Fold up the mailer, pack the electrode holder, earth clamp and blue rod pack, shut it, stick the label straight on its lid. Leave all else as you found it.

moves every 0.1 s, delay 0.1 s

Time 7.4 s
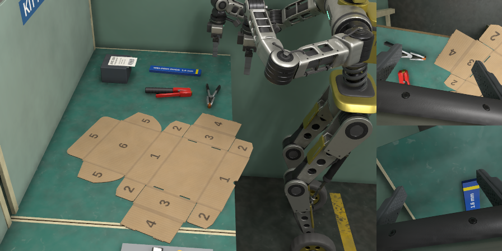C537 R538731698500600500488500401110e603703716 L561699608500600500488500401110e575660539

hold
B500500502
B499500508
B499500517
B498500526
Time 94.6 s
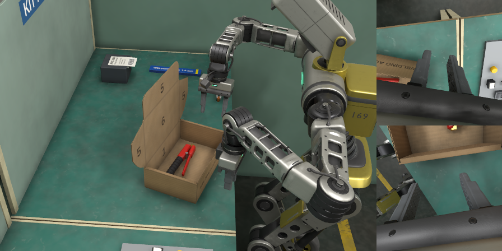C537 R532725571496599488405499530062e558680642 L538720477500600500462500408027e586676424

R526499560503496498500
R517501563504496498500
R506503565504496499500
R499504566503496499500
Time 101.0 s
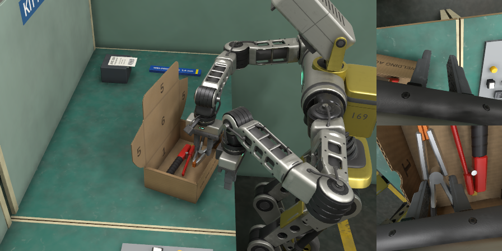C537 R521744533500600500408500538031e549687600 L538720477500600500462500408027e586677424

R500529500
R500518500
R500509500500500500512
R500503500
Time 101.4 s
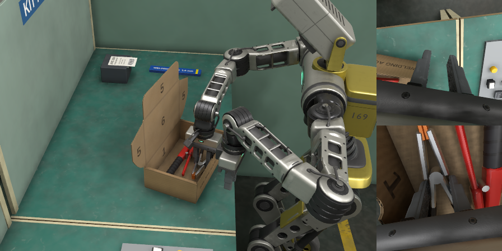C537 R521753533500600500408500538031e550691599 L538720477500600500462500408027e586677424

hold
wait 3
R500474500
R500448500
R500439500
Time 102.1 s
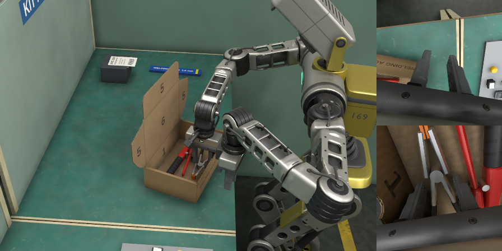C537 R521749533500600500408500538043e549689600 L538720477500600500462500408027e586677424

R500444500
R500466500
R500489500
hold
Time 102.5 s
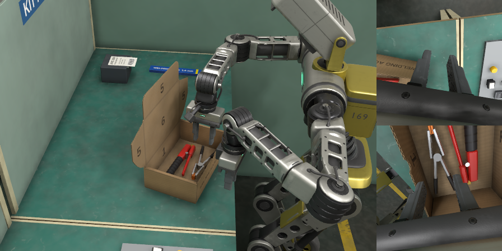C537 R521727533500600500408500538043e548678600 L538720477500600500462500408027e586677424

hold
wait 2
R500501501
hold
hold
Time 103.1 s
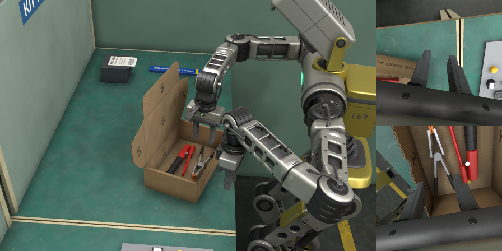C537 R521727533500600500408500538043e548678600 L538720477500600500461500408027e586677424

hold
R501499524497519505529
R501498549494537510500
R501497560492544512500
R502497559492545511500
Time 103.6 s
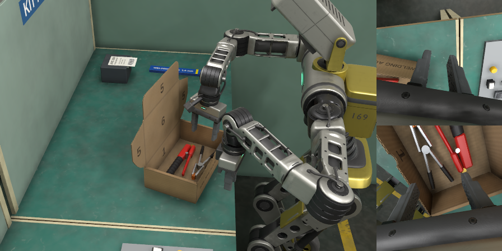C537 R522727544492600497422496562072e549678614 L538720477500600500462500408027e586677424

R502498559492545511500
R502498560493545511500
R502497560494540510500
R501497560495532508500
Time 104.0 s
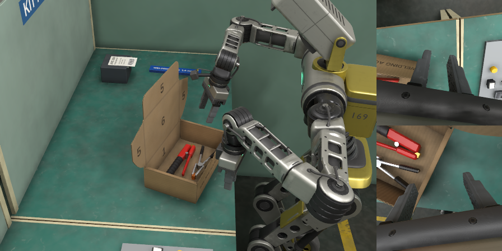C537 R523725570472596498479496598072e557679641 L538720477500600500462500408027e586677424

R500497562497519505500
R499498563
R493499561
R487501560501500499500
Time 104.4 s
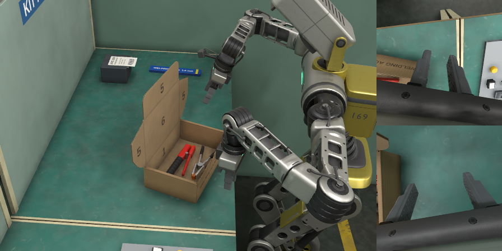C537 R524724597464593503510501599072e573680661 L538720477500600500462500408027e586677424

R481502559
R477502557
R476502557
R476503557
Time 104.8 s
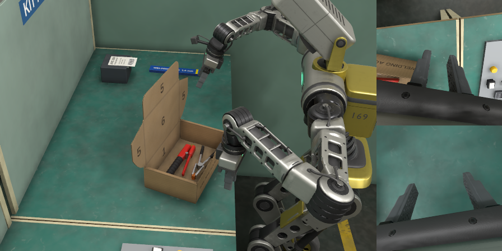C537 R517725623465593504510500599072e588681672 L538720477500600500462500408027e586677424

R476503557
R475503557
R475503557e502497501
R476503557
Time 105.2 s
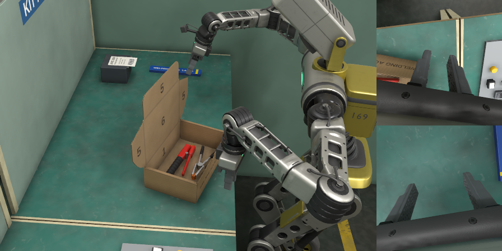C537 R507726649465594503510500599072e593682674 L538720477500600500462500408027e586677424

R475502557
R475503556
R477503551
R481502544
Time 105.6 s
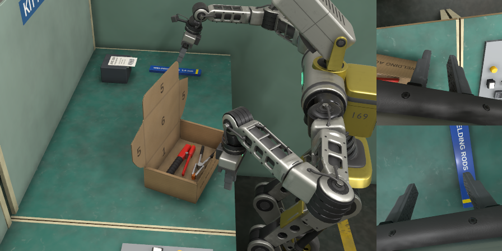C537 R498727675465594503510500599072e589681672 L538720477500600500461500408027e586676424

R488501526
hold
R498499499
hold
